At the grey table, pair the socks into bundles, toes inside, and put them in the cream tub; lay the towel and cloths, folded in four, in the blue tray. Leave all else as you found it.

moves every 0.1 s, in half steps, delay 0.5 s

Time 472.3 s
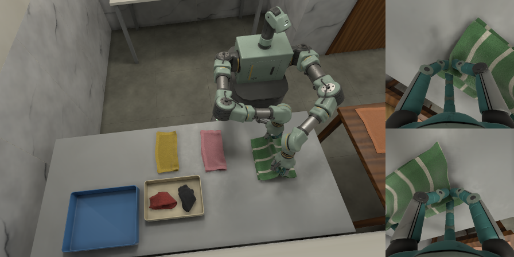C562 R588786387499600500580500561007t500490645i507504648m486509645e519715390 L593785336503597474408513537005t500512645i504498645m488492645e638709401

R500480503 L500482503
R500464503 L500464503
R500452503 L500450503
R500448503 L500446503
R500450503 L500448503
R499450502 L500450503
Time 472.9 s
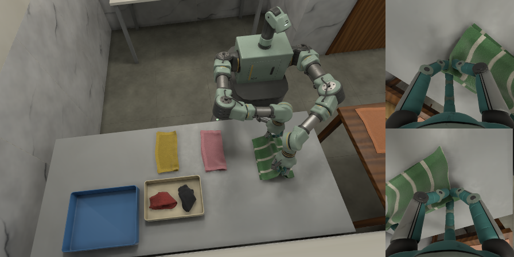C562 R588784387499600501580500561007t500490645i507504648m486509645e519713391 L593783336503597475408513537005t500512645i504498645m488492645e638708401

R499452502 L499452502
R499454502 L500454503
R500456503 L499458504
R500460503 L499460504
R502464501 L499464504
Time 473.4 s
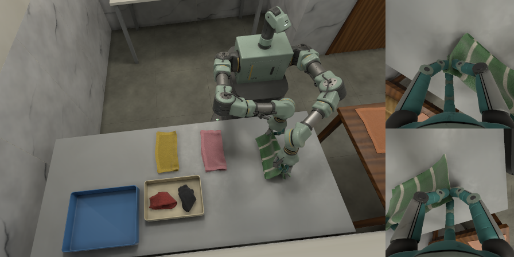C562 R588774387499600500580500560007t500490645i507504648m486509645e519708392 L593774336503597474408513537005t500512645i504498645m488492645e637703403

R502468501 L500466503
R500470503 L500470503
R500474503 L502472501500498500500
R499476502498494499500 L503476502500492500500
R496480502498486499500 L506480505500486500500
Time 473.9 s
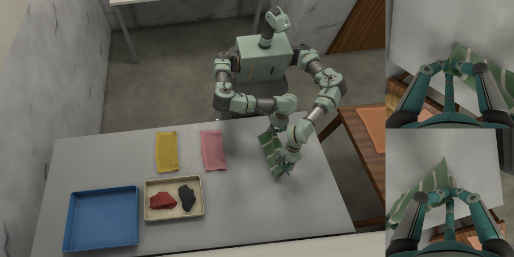C562 R588766387499600500580500560007t500490645i507504648m486509645e518702394 L593766336503597474408513537005t500512645i504498645m488492645e636699405

R492482501500480500500 L509482507498480499500
R487482500500478500500 L512484507498478499500
R483484499500478500500 L517486508498476499500
R478484498500476500500 L520486511500476500500
R477486497500476500500 L523486510500476500500
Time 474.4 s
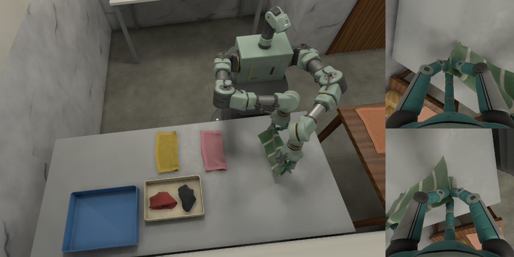C562 R587762387500600500578500563007t500490645i507505648m486509645e518700395 L594761336504597475407513534005t500512645i504498645m488492645e635697406

R475486496500476500500 L524486511500476500500
R475488496500476500500 L526488513500476500500
R475488496500476500500 L527488514500476500500
R475490496500476500500 L526490513500476500500
R475492496500478500500 L523490513500478500500
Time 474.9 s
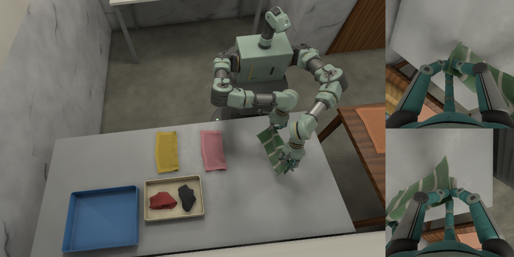C562 R584759386500600500567500574007t500490645i506505648m485508645e515698397 L597759337508597475403513519005t500512645i504498645m488491645e636694407

R478494495498476499500 L520490513498478499500
R479496494497476500500 L519490515497476500500
R481496492497476500500 L519488515497476500500
R482496494496476502500 L520488516497474500500
R482496494494476501500 L519490518496476499500
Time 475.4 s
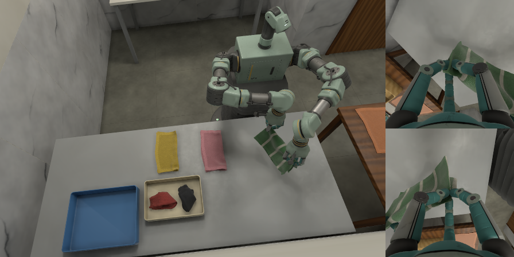C562 R579757385500600500555500584007t500491645i506505648m484507645e510696398 L602757339512597477401513503005t500512645i504498645m488491645e638692408

R483496492494476501500 L518490519494476501500
R482496491494476501500 L518490519494476501500
R483496489496476502500 L518490519494474501500
R483496489497474500500 L517492521496474499500
R484496488496474499500 L517492521496474499500
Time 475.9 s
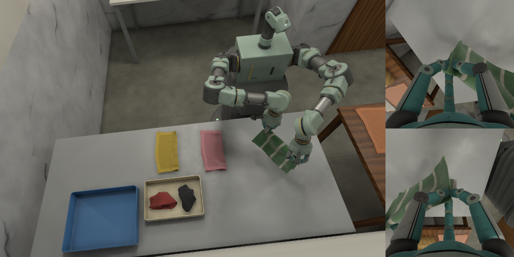C562 R575757383500600498540502592007t500491645i505505647m484506645e507696399 L605755341516596477402513487005t500512645i504498645m488491645e640690410

R484496488496476499500 L515492522497476500500
R484496488494476501500 L514492521496476502500
R487496487494476501500 L514492521496476502500
R487496487493476502500 L514494521493476502500
R488498486493476502500 L514494521493476502500
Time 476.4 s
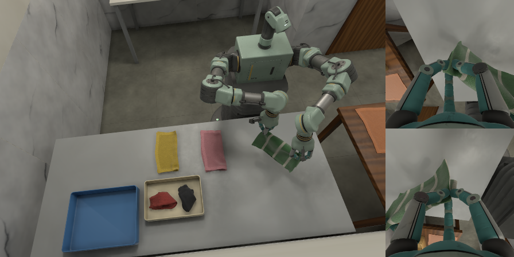C562 R572757381500600496524504597007t500491645i505505647m484505645e504695400 L609754344520595477405512470005t500512645i504499645m488491645e642687412

R487498484493476502500 L514494521493476502500
R488498483493474502500 L513494523493476502500
R488496483493474502500 L511494521493476502500
R489496481493476502500 L511494521493474502500
R491496480493476502500 L511496521493474502500
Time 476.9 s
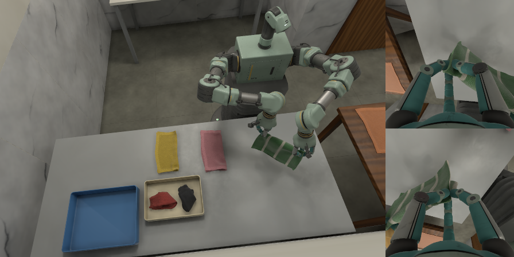C562 R569757378500600492508508599007t500491645i505505647m483505645e501695401 L611753348522595477411510455004t500512645i504499645m488491645e645684414

R491496480493476502500 L511496521493474502500
R493496479493476502500 L509496520493476502500
R493496479493476502500 L509496520493476502500
R493496479492476504500 L507496521493476502500
R496496479492476504500 L505496519493476502500
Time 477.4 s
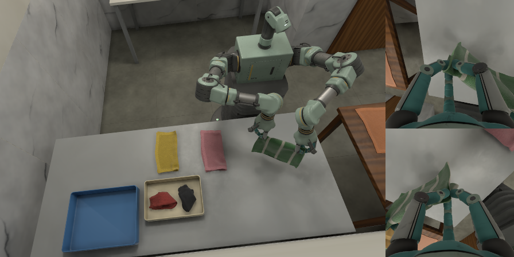C562 R567757374501599488491512599007t500491645i505506647m483504645e499695402 L614753352524594477420506440004t500512645i504499645m489491645e647682416

R496496479491476505500 L504498518492478504500
R497496478489478504500 L505498517489478504500e502494507
R497494478489478504500 L505498517488478506500
R499494479489478504500 L505500517488478506500
R497494478488478506500 L505500517489478504500
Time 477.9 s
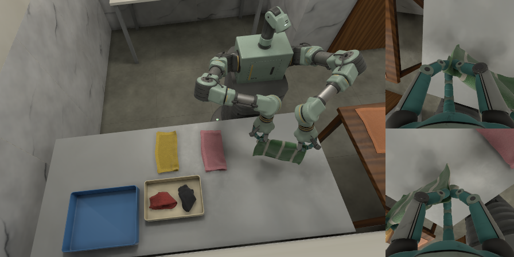C562 R565756369501599483475517595007t500491645i505506647m483503645e498694402 L615753355527594477431502428004t500512645i504499645m489490645e648680417

R499494476488478506500 L503502515489478504500
R499494476488478506500 L503502515489478504500
R500494474489478504500 L503502515488478506500
R500494474489478504500 L502502514488478506500
R501494473489478504500 L502502514489478504500
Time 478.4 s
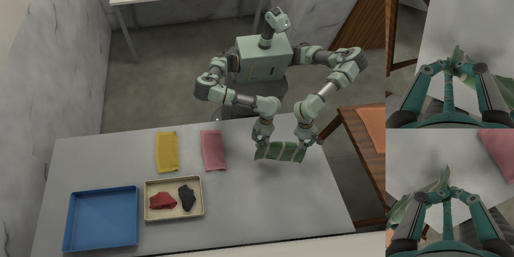C562 R565756363501597476459523588007t500491645i505506647m482503645e498694402 L616753358528592474444493418004t500512645i504499645m489490645e650678419

R501494476489480504500 L500502513489480504500
R501494483490486503500
L501498506496492502500
hold
hold
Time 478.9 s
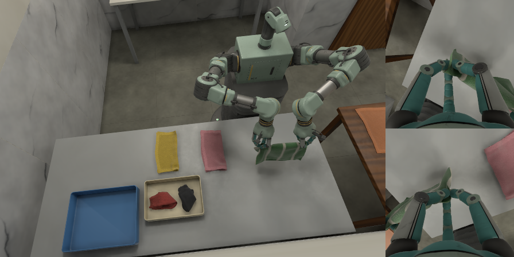C562 R565755358502595470447527580007t500492645i504506647m482502644e498694403 L617754360529591471455486412004t500511645i504499645m489490645e651678420

hold
L500498503
hold
hold
hold
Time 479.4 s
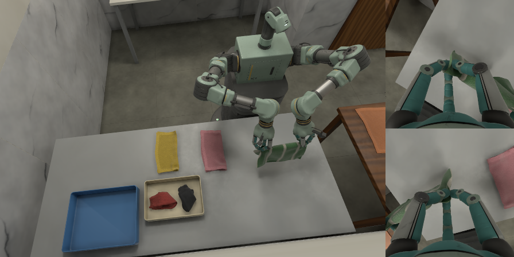C562 R565755356503594466442529576007t500492645i504506647m482502644e498694403 L617754361529591470461483409004t500511645i504499645m489490645e651677420

hold
B500497500
B500492500
B500486500
B500481500
B500476500
B500471500
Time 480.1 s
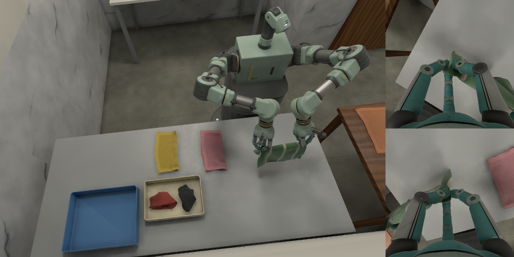C562 R565755356503594466442529576007t500492645i504506647m482502644e498694403 L616754361529591470461483409004t500511645i504499645m489490645e651677420

B501467500
B501462500
B500458500
B500454500
B501450500
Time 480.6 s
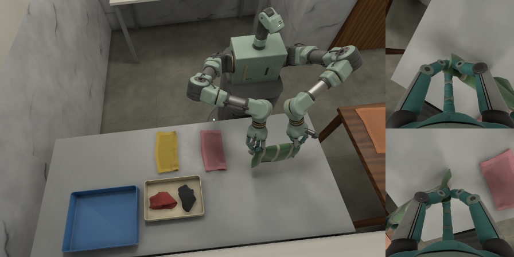C562 R554755355503594466442529576007t500492645i504506647m482502644e487694402 L606754360529591470461483409004t500511645i504499645m489490645e640677419

B501446500
B500443500
B500440500
B501437501
B501434501
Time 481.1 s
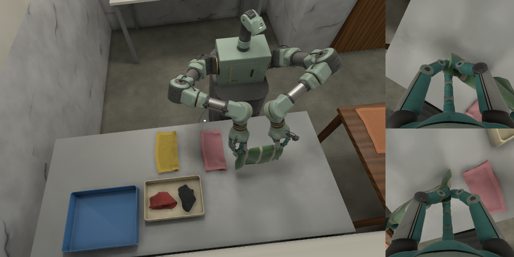C562 R531755353503594466442529576007t500492645i504506647m482502644e464694399 L583754358529591470461483409004t500511645i504499645m489490645e617677417

B500432500
B500430500
B501429500
B501428500
B501427500
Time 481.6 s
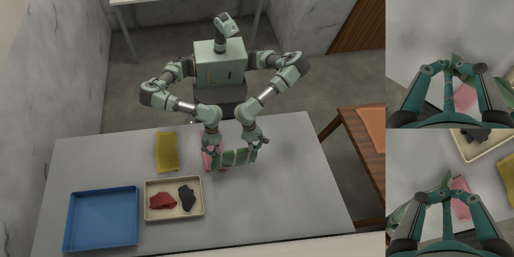C562 R498755349503594466442529576007t500492645i504506647m482502644e431694396 L550754354529591470461483409004t500511645i504499645m489490645e584677414

B501427500
B501427500
B500427500
B500428500
B501429500
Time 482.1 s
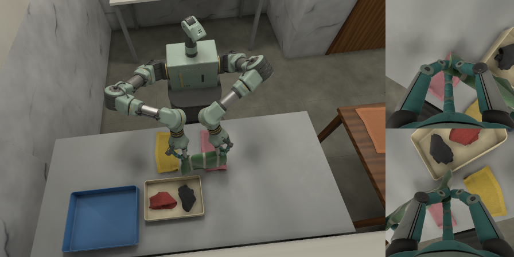C562 R460755345503594466442529576007t500492645i504506647m482502644e393694392 L511754351529591470461483409004t500511645i504499645m489490645e546677410

B501431500
B501432501
B500435501
B500437500
B500440500
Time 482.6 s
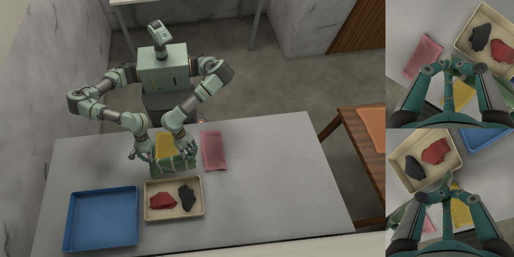C562 R421755342503594466442529576007t500492645i504506647m482502644e354694388 L472754347529591470461483409004t500511645i504499645m489490645e507677407

B501443500
B501447500
B501450500
B500454500
B500458500
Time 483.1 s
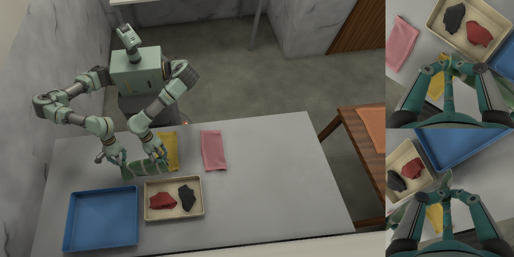C562 R386755338503594466442529576007t500492645i504506647m482502644e319694385 L438754344529591470462483409004t500511645i504499645m489490645e472677403

B500463500
B501467500
L504498501499500502500 B501472500
B500477500
B500482500
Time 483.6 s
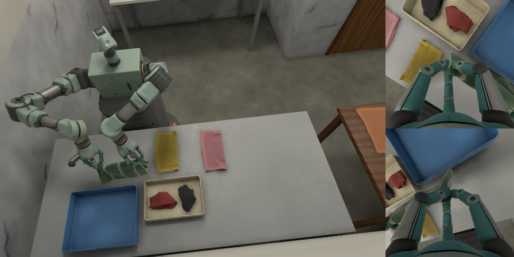C562 R360755336503594466442529576007t500492645i504506647m482502644e293694382 L412754341530591471462483409004t500511645i504499645m489490645e446677401

B500487500
B500492500
hold
hold
hold
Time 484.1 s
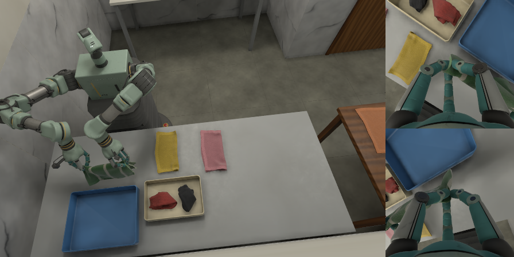C562 R346755334503594466442529576007t500492645i504506647m482502644e279694381 L397754339529591470462483409004t500511645i504499645m489490645e433677399

hold
hold
hold
hold
hold
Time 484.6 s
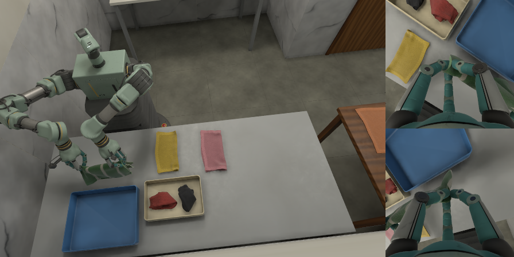C562 R344755334503594466442529576007t500492645i504506647m482502644e277694381 L396754339529591470462482409004t500511645i504499645m489490645e431677399

hold
hold
hold
hold
hold
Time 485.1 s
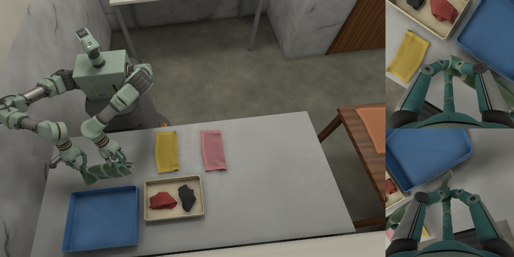C562 R344755334503594466442529576007t500492645i504506647m482502644e277694381 L396754339529591470462482409004t500511645i504499645m489490645e431677399

hold
hold
hold
hold
hold
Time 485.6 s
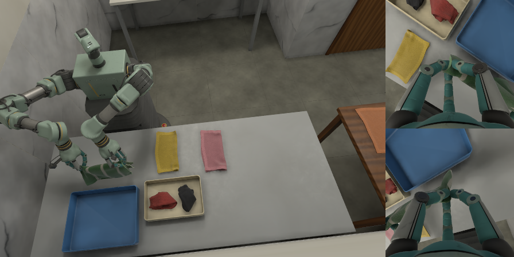C562 R344755334503594466442529576007t500492645i504506647m482502644e277694381 L396754339529591470462482409004t500511645i504499645m489490645e431677399

hold
R498484493494500501500 L496484492494500501500
R495470483489500501500 L494470482490500500500
R494460472485502503500 L491460470484500500500
R493458467483502502500 L492460465483502499500
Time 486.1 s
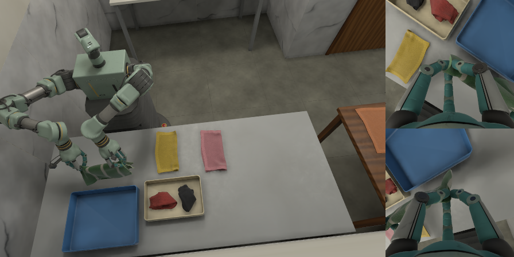C562 R344755334503594466442529576007t500492645i504506647m482502644e277694381 L396754339529591470462482409004t500511645i504499645m489490645e431677399

R493464461482502504500 L491466460482502501500
R494472457482502504500 L492474458482502501500
R494482452480502502500 L493482451482502501500
R495488448480502502500 L494490449482502501500
R496492443480502502500 L495494442482502501500
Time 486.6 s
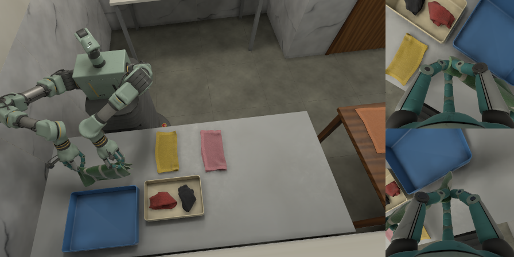C562 R343750330502592460442534574007t500492645i504506647m482502644e277692382 L395749335529589464461477411004t500512645i504499645m489490645e429676400

R494496439480502502500 L494496439482500501500
R495496435480502502500 L497496433482500501500
R496496431480502502500 L498498432482502501500
R497496429480504502500 L499498430480502499500
R500496429480504502500 L500498429480502499500
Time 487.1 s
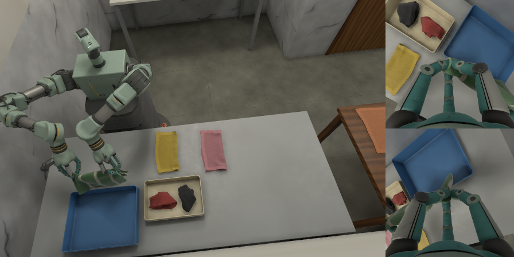C562 R342747320500586449442541570007t500491645i504506647m482502644e279691381 L393746325528584454460466415004t500512645i504499645m489490644e427677398

R502498430480504502500 L499498430480502499500
R501498432482502504500 L501496432482502501500
R501500434483502502500 L501500434482502501500
R502504436484500500500 L502502436484502500500
R504508437484500500500 L504510437486500499500
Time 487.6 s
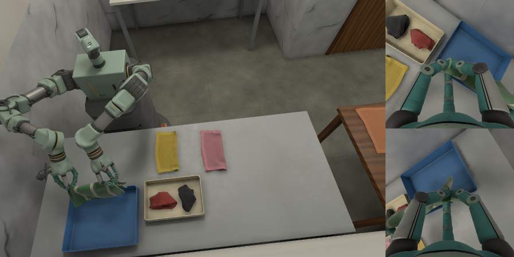C562 R341746306498579439443549566007t500491645i504506647m482502644e282694379 L392746311528578444460456420004t500512645i504499645m489490644e424682394

R503516438486500499500 L506514438486500499500
R503522438486500499500 L504522440486500499500
R503528441486500499500 L503528441486500499500e483568464
R503532441486500499500 L503532441486500499500
R505536443486500499500 L505536443486500499500
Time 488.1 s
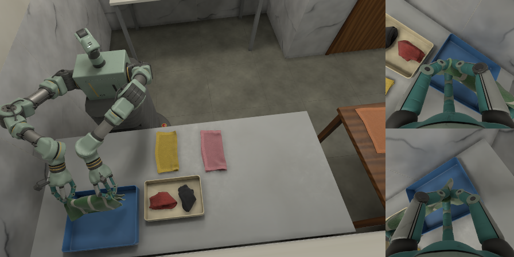C562 R341747292496572431443555561006t500491645i504506647m483502644e287699375 L392747297527571435459447425004t500512645i504499645m490490644e420689389

R505540443486500499500 L505540443486500499500
R505538445486500499500 L504540447486500499500
R503528461 L504528462
hold
hold
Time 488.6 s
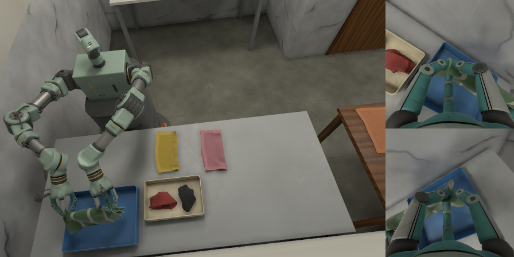C562 R342753279497566425443561556006t500491645i504506647m483502643e291707371 L393752284528565429459441430004t500512645i504499645m490490644e417700383

L502498501
hold
hold
hold
hold
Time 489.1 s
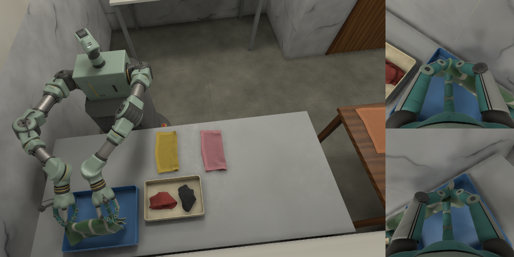C562 R342758271497561421444564552006t500491645i504506647m483502643e295714369 L394758276528561426459438433004t500512645i504499645m490491644e414708380

hold
L501496506
hold
hold
hold
